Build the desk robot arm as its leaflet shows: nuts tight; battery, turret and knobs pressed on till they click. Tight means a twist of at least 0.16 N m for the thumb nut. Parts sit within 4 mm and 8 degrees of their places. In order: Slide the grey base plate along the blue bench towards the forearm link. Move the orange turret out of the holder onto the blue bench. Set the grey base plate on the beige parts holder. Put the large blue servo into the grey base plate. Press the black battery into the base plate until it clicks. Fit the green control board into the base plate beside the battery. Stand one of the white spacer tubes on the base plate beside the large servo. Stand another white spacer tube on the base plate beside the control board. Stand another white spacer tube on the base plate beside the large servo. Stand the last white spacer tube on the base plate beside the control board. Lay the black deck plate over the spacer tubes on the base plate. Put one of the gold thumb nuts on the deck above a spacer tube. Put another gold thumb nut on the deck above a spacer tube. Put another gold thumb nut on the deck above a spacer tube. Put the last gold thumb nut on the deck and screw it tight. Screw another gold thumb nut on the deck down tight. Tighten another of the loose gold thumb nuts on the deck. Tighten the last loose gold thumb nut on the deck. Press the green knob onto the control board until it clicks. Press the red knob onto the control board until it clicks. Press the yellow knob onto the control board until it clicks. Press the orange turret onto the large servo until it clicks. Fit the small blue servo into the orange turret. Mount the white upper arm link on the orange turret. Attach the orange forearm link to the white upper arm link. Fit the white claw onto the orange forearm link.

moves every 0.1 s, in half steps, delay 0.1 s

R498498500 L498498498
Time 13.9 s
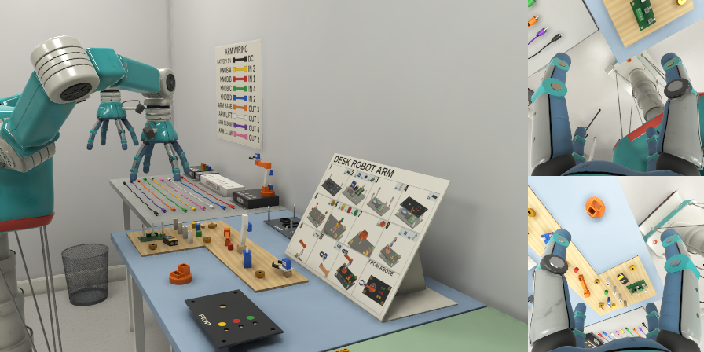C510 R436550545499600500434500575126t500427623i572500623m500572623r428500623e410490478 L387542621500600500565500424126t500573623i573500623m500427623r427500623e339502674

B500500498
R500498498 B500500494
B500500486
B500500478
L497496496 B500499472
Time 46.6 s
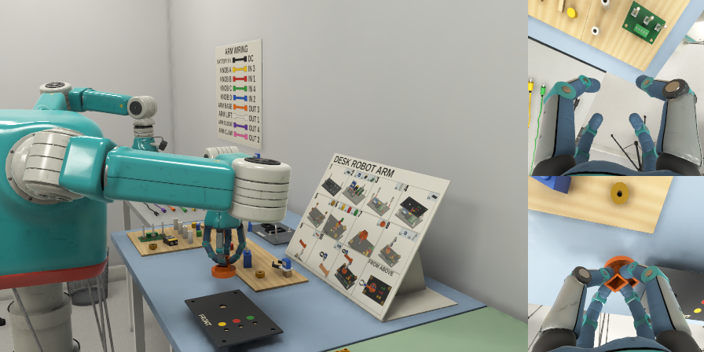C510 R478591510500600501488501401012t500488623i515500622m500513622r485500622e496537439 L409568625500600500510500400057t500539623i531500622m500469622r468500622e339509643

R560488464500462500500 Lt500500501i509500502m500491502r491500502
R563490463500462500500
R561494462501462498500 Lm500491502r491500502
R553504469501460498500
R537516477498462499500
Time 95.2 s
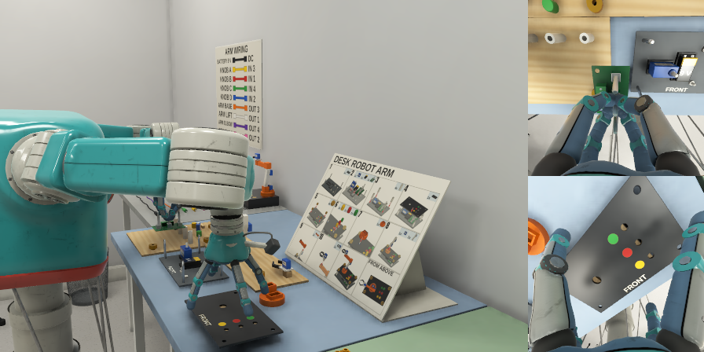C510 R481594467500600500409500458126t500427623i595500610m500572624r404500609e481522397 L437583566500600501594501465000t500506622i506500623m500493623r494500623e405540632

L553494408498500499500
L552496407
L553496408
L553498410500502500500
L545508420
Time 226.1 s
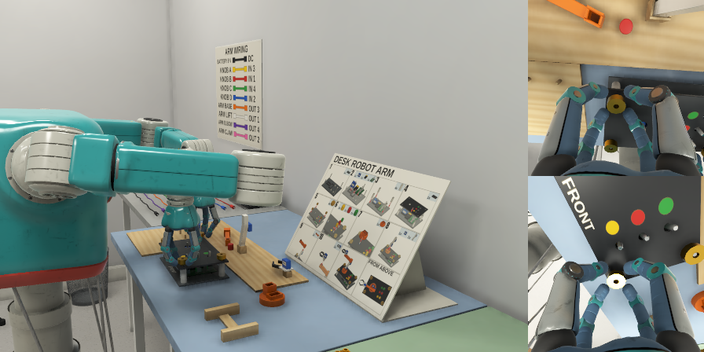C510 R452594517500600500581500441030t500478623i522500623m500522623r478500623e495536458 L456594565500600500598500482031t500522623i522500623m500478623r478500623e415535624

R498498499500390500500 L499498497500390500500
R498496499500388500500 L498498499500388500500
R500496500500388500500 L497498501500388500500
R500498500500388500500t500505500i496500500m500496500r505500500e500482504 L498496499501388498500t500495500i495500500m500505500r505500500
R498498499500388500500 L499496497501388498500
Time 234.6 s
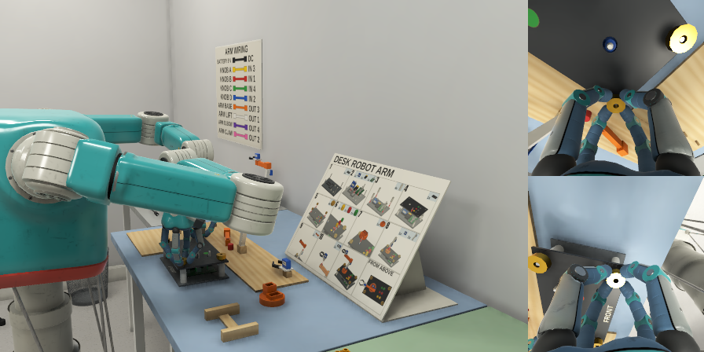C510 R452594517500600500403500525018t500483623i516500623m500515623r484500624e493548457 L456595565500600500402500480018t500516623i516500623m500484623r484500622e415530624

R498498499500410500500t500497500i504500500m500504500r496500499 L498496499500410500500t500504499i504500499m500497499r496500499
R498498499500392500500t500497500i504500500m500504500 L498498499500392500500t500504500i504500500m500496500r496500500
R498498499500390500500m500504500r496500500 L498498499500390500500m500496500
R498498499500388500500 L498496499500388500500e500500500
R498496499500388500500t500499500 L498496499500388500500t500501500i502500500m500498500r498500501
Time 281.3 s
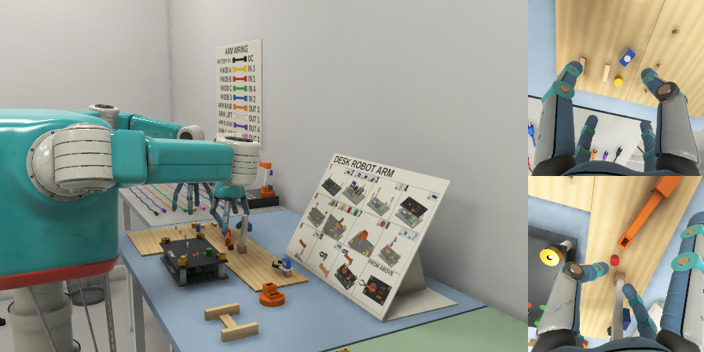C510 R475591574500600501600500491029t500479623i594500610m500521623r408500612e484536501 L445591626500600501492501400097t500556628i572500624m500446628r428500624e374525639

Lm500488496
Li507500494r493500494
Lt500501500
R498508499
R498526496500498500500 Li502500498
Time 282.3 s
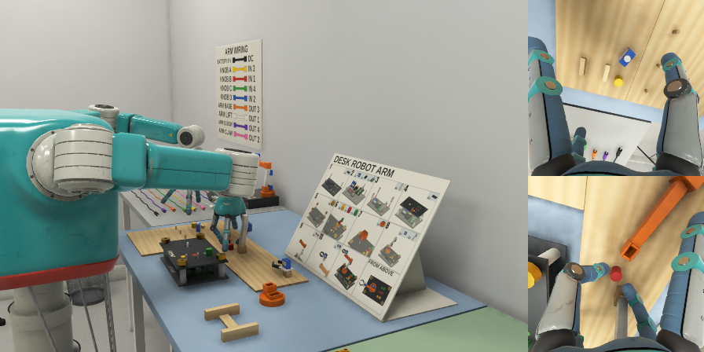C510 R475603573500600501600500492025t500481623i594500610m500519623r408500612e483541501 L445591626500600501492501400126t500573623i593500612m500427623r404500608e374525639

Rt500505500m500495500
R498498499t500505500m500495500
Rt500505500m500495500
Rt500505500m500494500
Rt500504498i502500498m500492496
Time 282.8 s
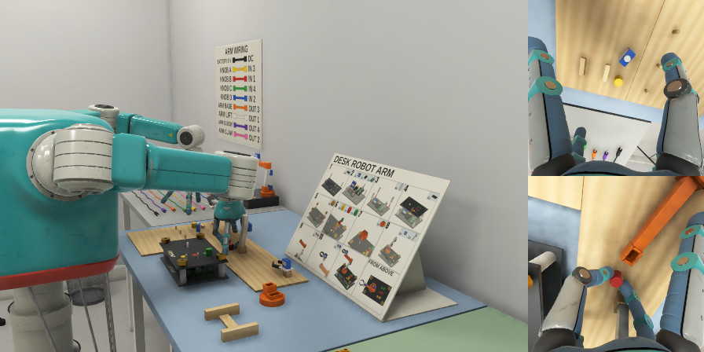C510 R475605573500600501600500492013t500487624i594500611m500514624r408500612e483543501 L445591626500600501492501400126t500573623i593500612m500427623r404500608e374525639

Rt500512492i500500499m500480487r499500499
Rt500519486i497500502m500471477r501500501
Rt500521485i496500503m500471478r504500503
R498488499498502499500t500522485i496500503m500473480r504500503 Lt500491500m500509500
R498474499498504499500i497500502r504500503 Lt500488500m500512500
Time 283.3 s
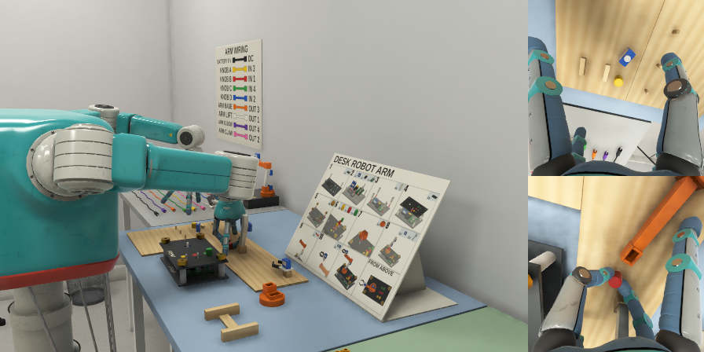C510 R475604573500600501600500492009t500488623i588500616m500510622r410500614e483543501 L445591626500600501492501400126t500573623i593500612m500428623r404500608e374525639

R497450500500512500500r505500503 Lt500489500m500511500
R498426499502522501500 Lt500491499m500510499
R495418489500530500500 Lt500493500m500510500
R489424475500534500500i502500499m500473481r504500502e521474481 Lt500495500m500504500
R480440453500534500500r505500503 Lt500495500m500505500
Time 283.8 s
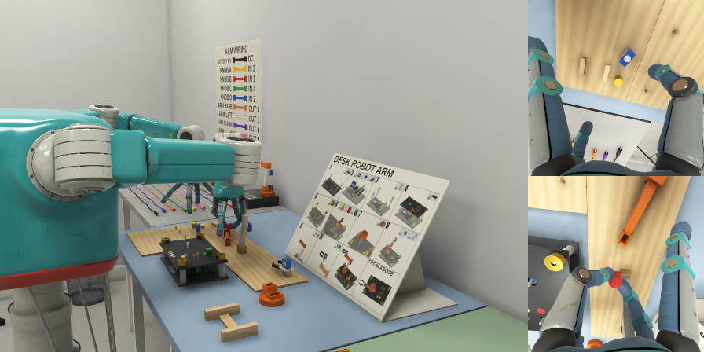C510 R474588572500600501596500473009t500488623i583500619m500511622r416500618e485536500 L445591626500600501492501400097t500556623i593500612m500445623r404500608e374525639

R473460428500534500500 Lt500503500m500505500
R465478412500534500500r504500502 Lt500494501i502500499m500518499r502500502
R461490407499534502500 Lt500498500i504500497m500501500r499500500
R461496405499532502500 Lm500501500
R461498405499532502500r502500501 Lt500499499m500493500
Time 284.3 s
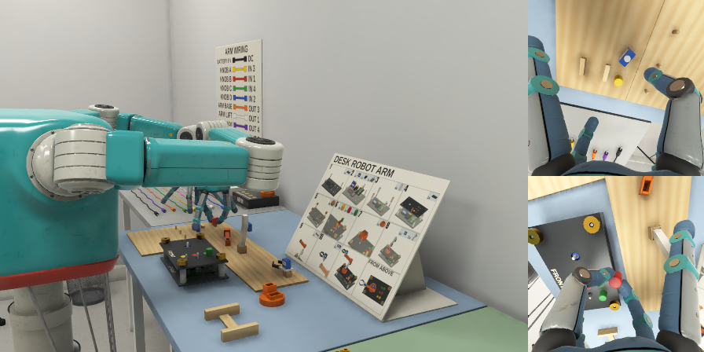C510 R466581551501600501583500444009t500488622i585500618m500511622r422500621e495535486 L445591626500600501492501400083t500552624i595500610m500455623r404500609e374525639

R463500411499530502500
R468504422497528500500
R476514441497524500500 Lm500498500
R486530468500522500500
R495534486500518500500
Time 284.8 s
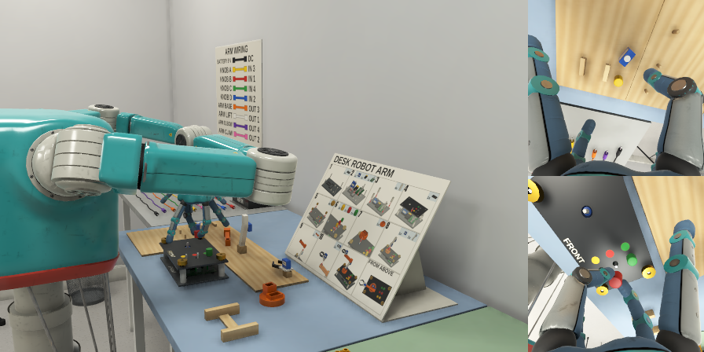C510 R459584530501600501566500425009t500488622i585500618m500511622r424500622e501538472 L445591626500600501492501400088t500551623i595500610m500449623r403500608e374525639

R498528496
R498516499
hold
R498498499500500500500
hold
hold
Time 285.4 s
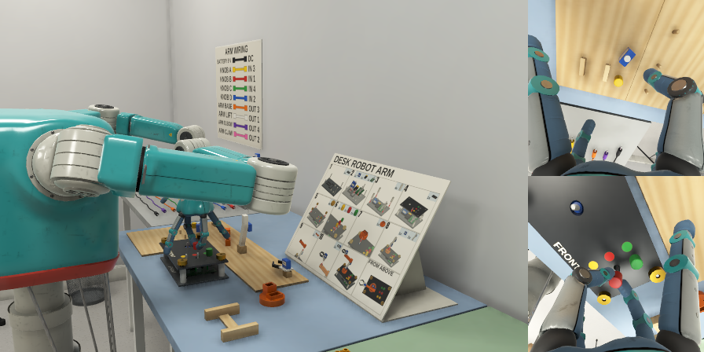C510 R458589529500600501561500421009t500488622i585500618m500511622r424500622e500542470 L445591626500600501492501400088t500551623i595500610m500449623r403500608e374525639

R500500500503500502500
R503502500509498504500
R504504498512498504500
R502504497511498505500
R501504498506500505500
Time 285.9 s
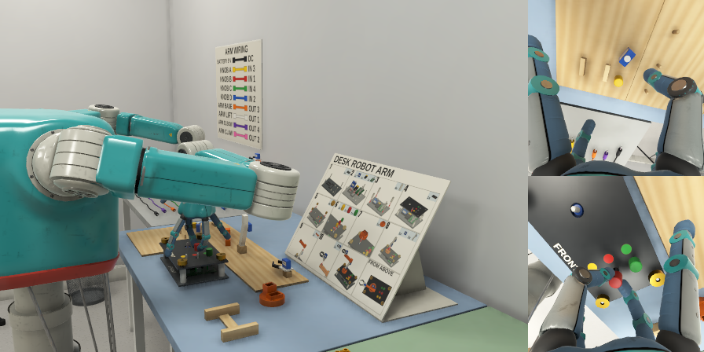C510 R459590530497600507562507422009t500488622i585500618m500511622r424500622e501543467 L445591626500600501492501400088t500551623i595500610m500449623r403500608e374525639

R500504497503500502500
R498506499
R498508499
R498508499
R498508499
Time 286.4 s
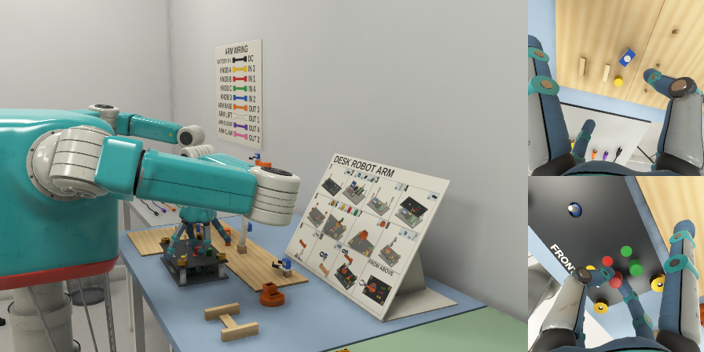C510 R459593529496599509562510422009t500488622i585500618m500511622r424500622e501545464 L445591626500600501492501400088t500551623i595500610m500449623r403500608e374525639

R498508499
hold
R498500499
hold
hold
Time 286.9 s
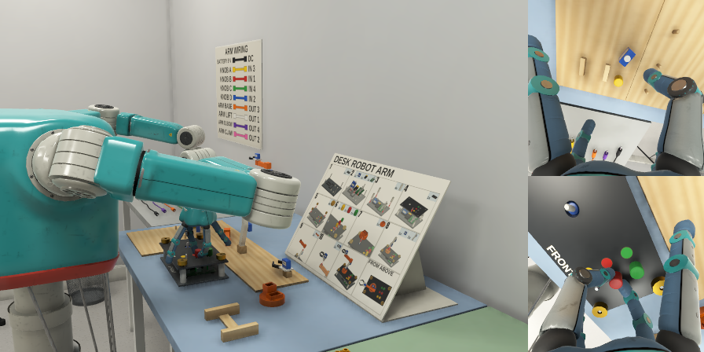C510 R459594529496599509562510422008t500489622i585500618m500511622r424500622e501547464 L445591626500600501492501400088t500551623i595500610m500449623r403500608e374525639

R498500499
R498504499
R498506499
R500506500
R500508500
R498510499
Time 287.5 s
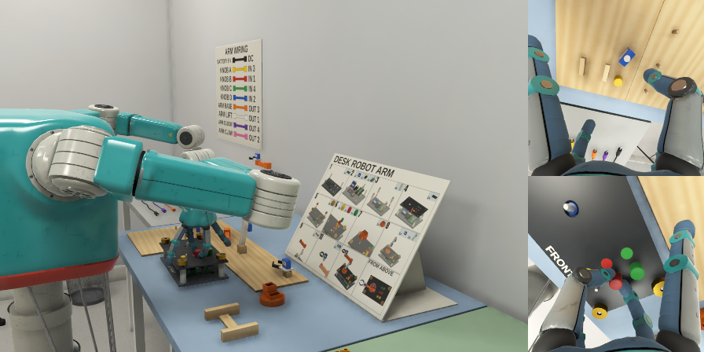C510 R459595529496599509562510422008t500489622i585500618m500511622r424500622e501547464 L445591626501600501492501400088t500551623i595500610m500449623r403500608e374525639

R498512499
hold
hold
R500498500500500500500
hold
hold
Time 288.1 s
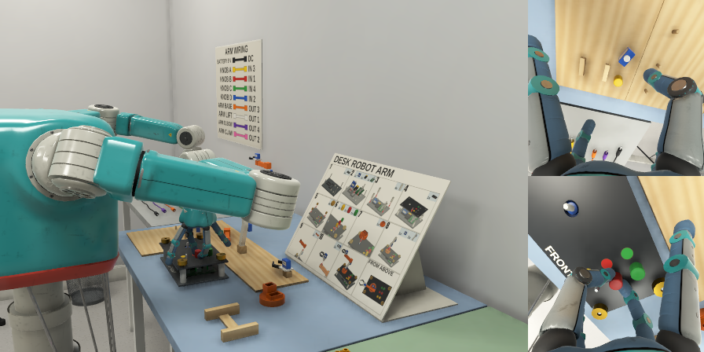C510 R459595529496599509562510422008t500489622i585500618m500511622r424500622e501547464 L445591626500600501492501400088t500551623i595500610m500449623r403500608e374525639

hold
R498498499
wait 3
Rt500520487m500475483 Lt500499500m500501500
Rt500510494m500487493 Lt500491500m500509500
Rt500499500m500499500 Lt500488500m500512500
Rt500498500m500501500 Lm500512500
Rt500498500m500502500 Lt500489500m500512500
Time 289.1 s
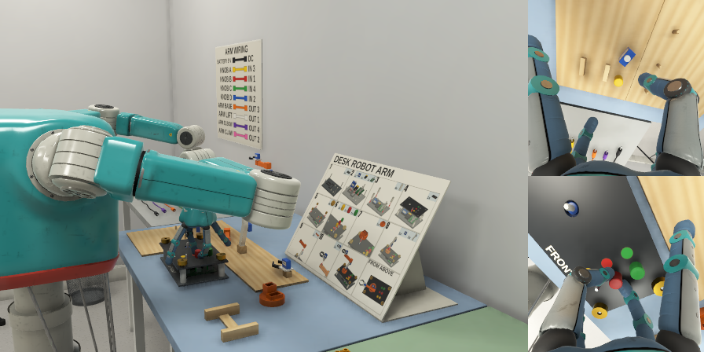C510 R459595529496599509562510422011t500487622i585500618m500512622r424500622e501547464 L445591626500600501492501400071t500542623i595500610m500457623r403500608e374525639

Rt500498500m500503500 Lt500489500m500512500
Rm500503500 Lt500488500m500512500
Rm500503500 Lt500488500m500512500
Lt500497499i501500499m500505499r501500501
Rm500502500 Lt500489496i499500501m500516494r503500503
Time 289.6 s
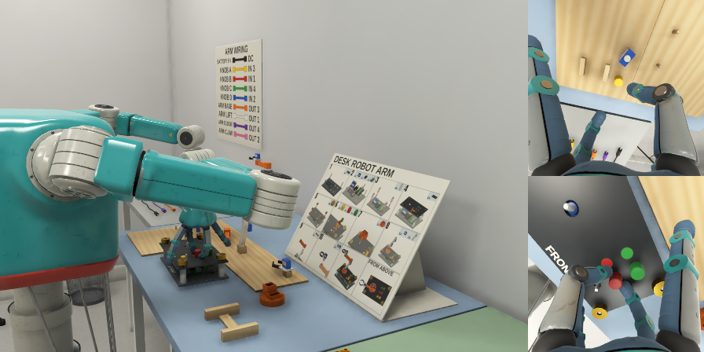C510 R459595529496599509562510422016t500485623i585500618m500515622r424500622e501547464 L445591626500600501492501400038t500525623i595500610m500473623r403500608e374525639

Rm500502500 Lt500498499i501500499m500503499r501500500
Rm500501500 Lt500490497i499500500m500513495r501500501
Lt500501502i502500498m500498503r499500499
Rm500499500 Lt500498500i501500499m500504499r499500499
Lt500491496i500500499m500514494r501500501
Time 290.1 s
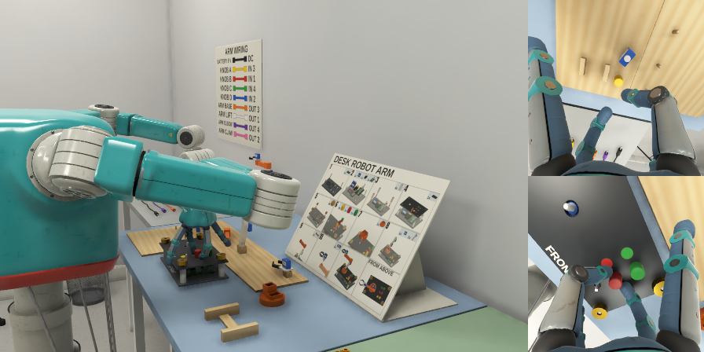C510 R459595529496599509562510422018t500485623i585500618m500516622r424500622e501547464 L445591626500600501492501400022t500519621i593500612m500483621r406500610e374525639

Lt500502502i503500497m500496502r498500498
Rt500499500i503500498m500501501r495500498
Rt500498500i505500496m500502501r489500493 Li502500498
Rr489500493 Lt500503501r497500497
R500492500500502500500i504500497m500503501r491500494
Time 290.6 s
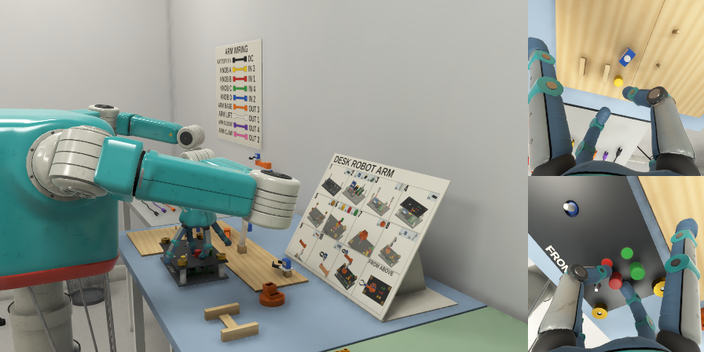C510 R459595529496599509562510422019t500483623i587500616m500516622r418500619e501547464 L445591626500600501492501400027t500521623i591500613m500480623r406500610e374525639

R500482500500504500500i504500497r493500495
R501474498499514502500r494500496 Li504500497r498500498
R505470494496526502500t500499500i508500494r494500495
R515476486496534502500r495500496
R526486477497538500500r496500497 Li503500497
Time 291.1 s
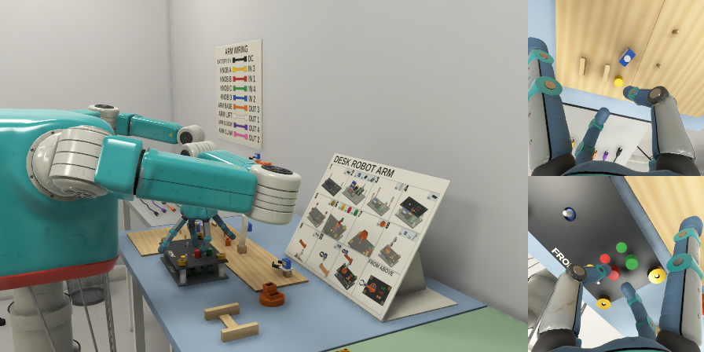C510 R460590529496600508551509414022t500482623i590500614m500518623r407500611e501545464 L445591626500600501492501400029t500521623i593500612m500479623r406500611e374525639

R531492471497538500500i505500495 Li503500497
R532494469496538502500i503500497 Li503500497
R533496472496538502500i503500497 Li502500498
R534496473497538500500
R533498472497538500500
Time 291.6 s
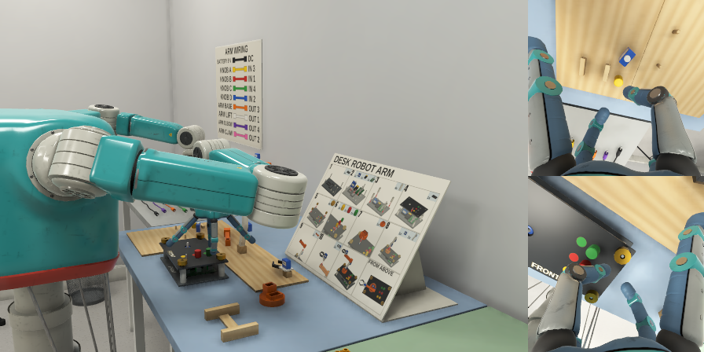C510 R469588522497600506517507402023t500482623i593500612m500518623r404500609e503543455 L445591626500600501492501400029t500521623i593500612m500479623r406500611e374525639

R531498471496538502500 Li502500498
R534496470497538500500 Li502500498
R534496470497538500500 Li502500498
R533496472497538500500
R533496472497538500500
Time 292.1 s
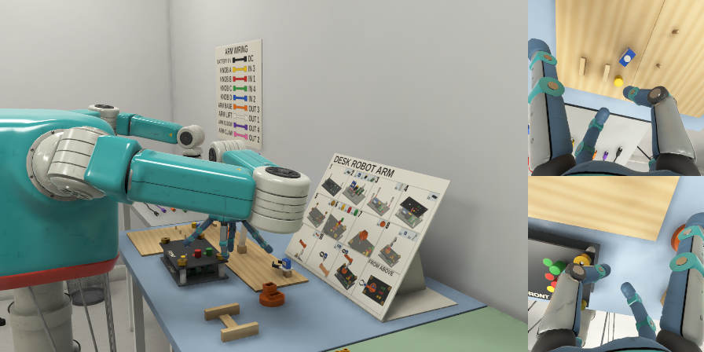C510 R479588514498600504480504402023t500482623i593500612m500518623r404500609e503542444 L445591626500600501492501400029t500521623i590500613m500479623r406500611e374525639

R533496472497538500500
R533496472497538500500
R533496472497538500500
R534496470498538499500
R534496470498538499500
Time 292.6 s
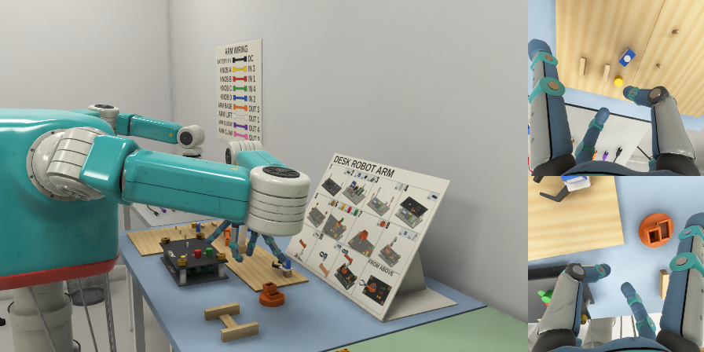C510 R488588506499600503447501415023t500482623i593500612m500518623r404500609e503540435 L445591626500600501492501400029t500521623i590500614m500479623r406500611e374525639

R533496472497538500500
R533496472497536500500
R533496472497538498500
R528496476498534499500
R521496481498524499500
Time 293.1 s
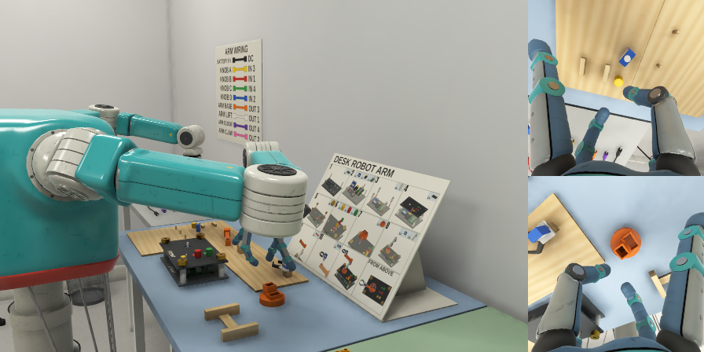C510 R498588499500600501420500440023t500482623i593500612m500518623r404500609e501538426 L445591626500600501492501400029t500521623i590500614m500479623r406500611e374525639

R514498488498514499500
R505498494500506500500
R500498497500502500500
hold
Ri502500498
Rt500496502i501500499m500503501r501500501
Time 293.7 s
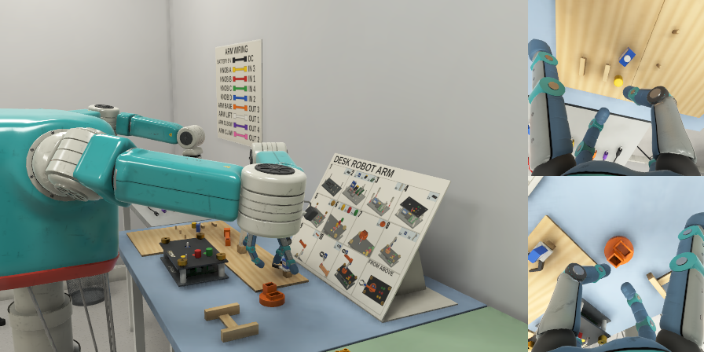C510 R500588497500600500415500447023t500482623i593500612m500518623r404500609e501537424 L445591626500600501492501400029t500521623i590500614m500479623r406500611e374525639

Rt500482505i495500503m500517504r507500505
Rt500464505i488500508m500537505r515500511
Rt500455500i484500509m500547500r520500512
Rt500462496i487500507m500540496r517500510
Ri493500502r511500505
Rt500490496
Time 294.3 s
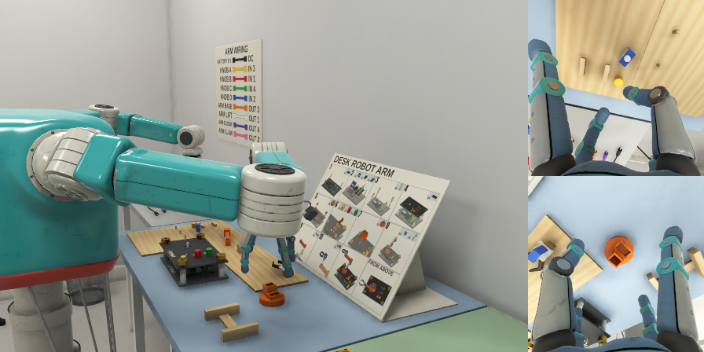C510 R500588497500600500415500447112t500436626i574500624m500562627r422500621e501537424 L445591626500600501492501400029t500521623i590500614m500479623r406500611e374525639

hold
Rt500499499
L500508497
Ri501500500 L499526494
L499544494
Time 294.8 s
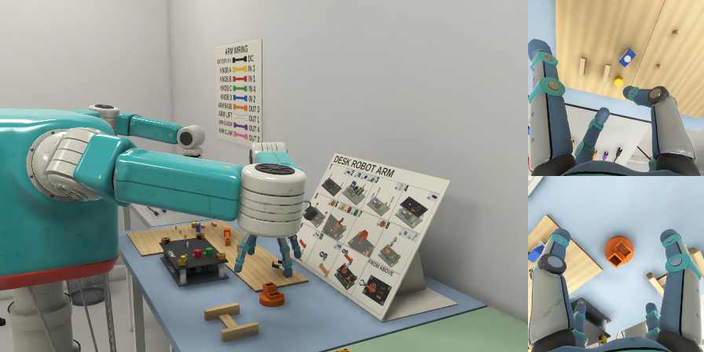C510 R500588497500600500415500447126t500427623i572500623m500572624r427500623e501537424 L445592625501600501492501400029t500521623i590500614m500479623r406500611e374526639

L499554494t500499500i506500495m500501500
L499546494t500495500m500505500
L500532497i506500495
L498516499t500495500m500505500
Lt500495500m500506500
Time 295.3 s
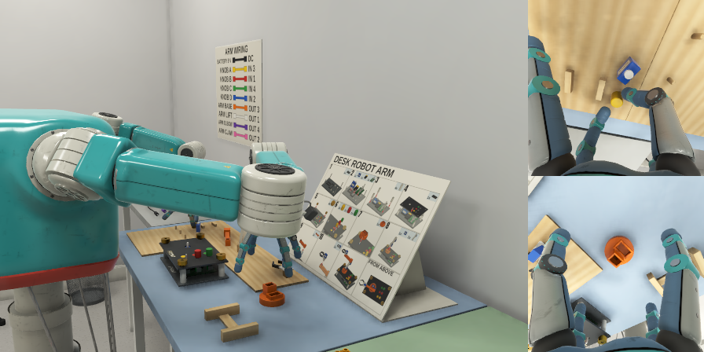C510 R500588497500600500415500447126t500427623i573500623m500572624r427500623e501537424 L445604624500600501492501400022t500517623i595500610m500482623r406500611e376532639

Lt500495500m500505500
Lt500495500m500506500
Lt500498499m500502499
Lt500491495i499500501m500514492r499500499
Lt500483489i496500503m500525483r501500501
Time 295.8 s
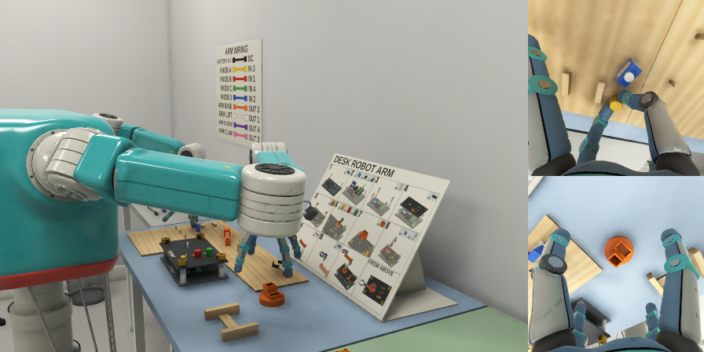C510 R500588497500600500415500447126t500427623i573500623m500572624r427500623e501537424 L445605624501600501492501400013t500513624i596500609m500486624r406500611e376533639

Lt500478485i493500505m500531477r504500503
Rt500502501i499500500m500499500r501500501 Lt500479486m500529478r505500504
Rt500510500i491500500m500491500r510500500 L500486500500498500500i495500504r506500504
Rt500513500i488500500m500489500r513500500 L500470500500496500500i494500504r506500504
Ri489500499m500490499 L501458486500490500500
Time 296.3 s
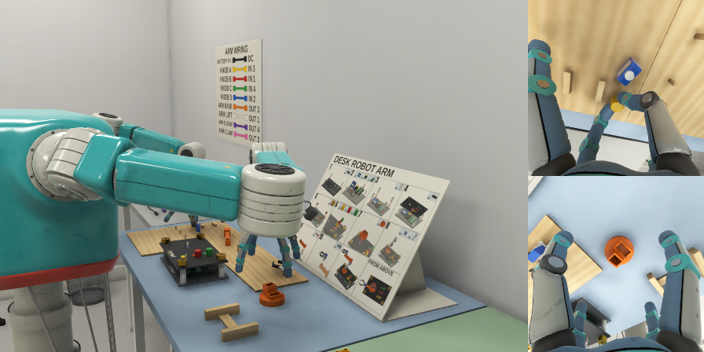C510 R500588497500600500415500447121t500433624i568500624m500567624r433500624e501537424 L445603624500600501493501400009t500511622i589500614m500489622r412500616e376532639

Rt500508499i490500499m500491499r510500499 L500454466500482500500i494500504r506500503
Rt500506500i489500500m500490500r511500500 L504460441500476500500i494500503r505500503
Rt500505500i488500500m500489500r512500500 L505474415500474500500i494500503r505500503
Rt500505500i488500500m500488500r512500500 L508482397500472500500i494500503r505500503
Rt500506500i495500500m500490500r505500500 L507484391500472500500
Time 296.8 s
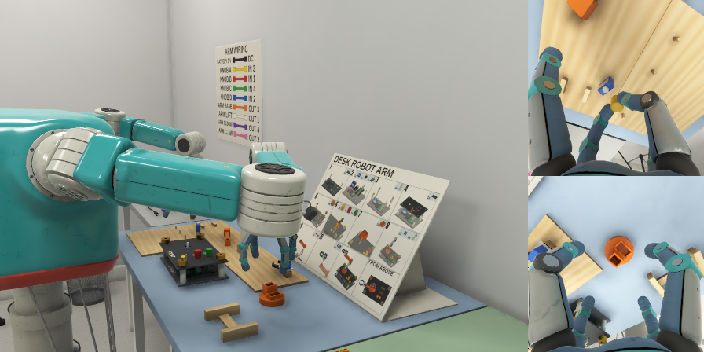C510 R500588497500600500415500447093t500445623i550500623m500552623r450500623e501537424 L446594609500600501512501401009t500511622i580500619m500489622r420500620e379528638

Rt500508500i495500500m500495500r505500500 L506486393498472499500i496500502r502500501
Rt500509500i496500500m500496500r503500500 L506486393498472499500
Rt500499501i495500500m500496500r505500500 L508486394500472500500e560496465
Rt500506500i483500498m500483497r517500498 L509486393500470500500
R500496500t500501500i499500500m500499500r501500500 L507486391500470500500
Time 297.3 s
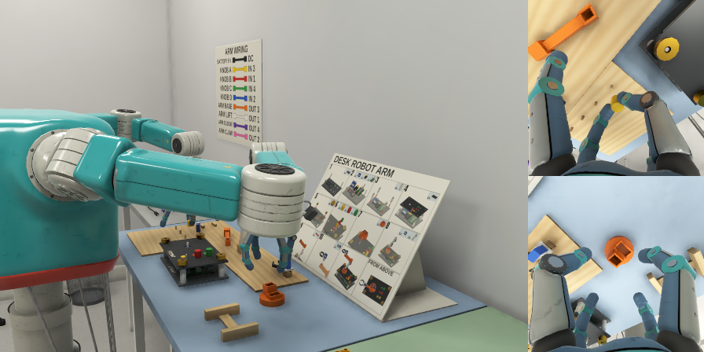C510 R500588497500600500415500447076t500452624i543500623m500543623r457500623e501537424 L449591580500600501537501407009t500511622i576500621m500489622r422500621e394528630

Rt500511498i489500498m500489498r511500498 L506486393498472499500
Rt500501500i507500501m500508501r493500501 L508486394498472499500
L508486394500470500500
Ri508500501r492500501 L508484394500472500500
Rt500499500 L506484393498472499500
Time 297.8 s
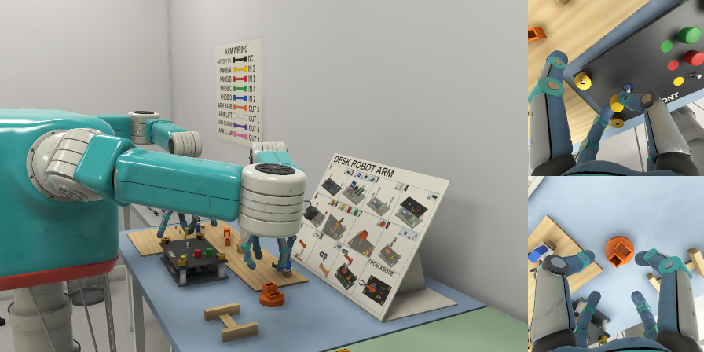C510 R500588497500600500415500447070t500457623i540500623m500541623r460500623e501537424 L451588551500600501561501421009t500511622i576500622m500489622r422500621e411529615

L506486400498474499500
L505488412500476500500
L505496432500480500500
L503506452498484499500
L500516473498488499500
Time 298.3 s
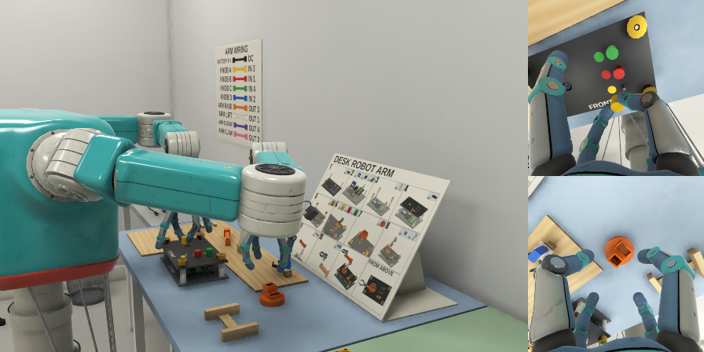C510 R500588497500600500415500447072t500457623i543500623m500543623r457500623e501537424 L452586528500600501577500436009t500511622i576500622m500489622r422500621e423528595

L500520490
L500514497500498500500
hold
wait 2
L499500502
L502502504
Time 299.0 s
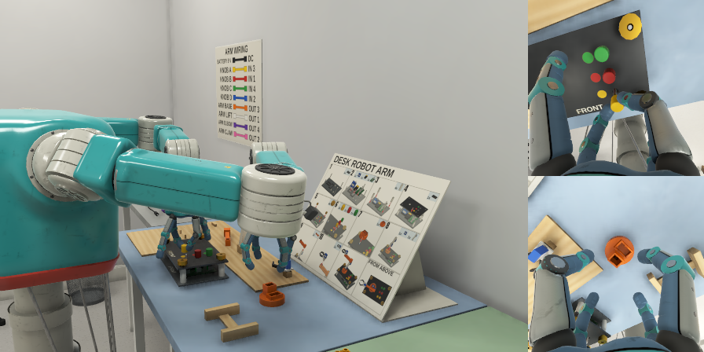C510 R500588497500600500415500447072t500457623i543500623m500543623r457500623e501537424 L453590526500600500580500439009t500511622i576500622m500489622r422500621e424531592

L502502504502500501500
L503504502500500503500
L500504500
L498504499
L498506499
